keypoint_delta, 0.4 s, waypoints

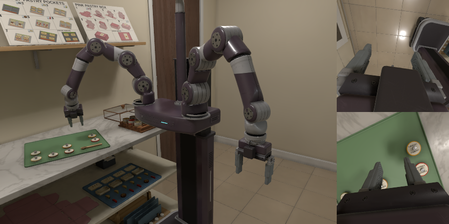R -550 425 1327, -11 90 41, 96 -2 30, 49. L 271 444 736, 0 100 0, -71 0 71, 94. Base. Camera 542, -1 27 96, 100 4 0

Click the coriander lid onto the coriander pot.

R438501438481500459447501501 L500500500500500500500500500 B500500500
